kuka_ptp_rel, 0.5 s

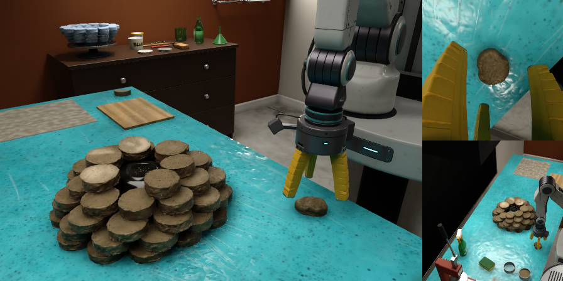R joints -16 37 146 -4 -122, 302 69 847, 0 0 -100, -68 -74 0, 83. Torso joints 513. Camera 799 413 1218, -53 -73 -42, -81 59 0

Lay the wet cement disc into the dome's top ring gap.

PTP_REL {A1 -0.28, A2 7.45, A3 -1.00, A4 -6.33, A5 15.49}
GRIP(82.9)
